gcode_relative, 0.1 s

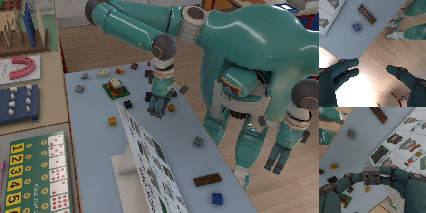R 331 -212 211, -1 0 -100, 100 2 -1, 26, tips 0 -24 129, 12 19 130, -12 19 130. L 352 161 202, 0 0 -100, -99 13 0, 56, tips 0 37 134, 12 -36 136, -12 -36 136. Base. Camera 937 67 804, -69 -32 -65, -45 89 3

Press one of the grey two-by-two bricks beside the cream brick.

T1 G91 G1 X0.0 Y0.0 Z0.0 A0.0 B0.0 C0.0 S10.8
T2 G91 G1 X0.0 Y0.0 Z0.0 A0.0 B0.0 C0.0 S56.4
M100 (base) -2.6 -3.7 -0.6
